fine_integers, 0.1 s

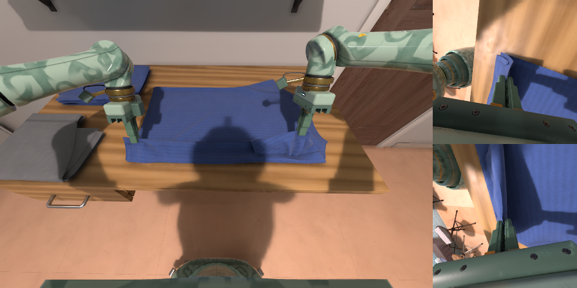R 517 -256 849, -40 0 -92, 92 0 -40, 4. L 506 252 825, -41 0 -91, 91 0 -41, 3. Base. Head 0 54. Camera 210 0 1209, 58 0 -81, 0 -100 0
51741,-25645,84949,-19987,-19916,4097,362,50639,25213,82527,-19921,-19854,4262,269,0,0,0,-7,9482

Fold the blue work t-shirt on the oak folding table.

53842,-25646,83366,-19774,-19703,4422,122,52038,25211,81445,-19707,-19641,4585,4,-9,6,-2,-7,9464
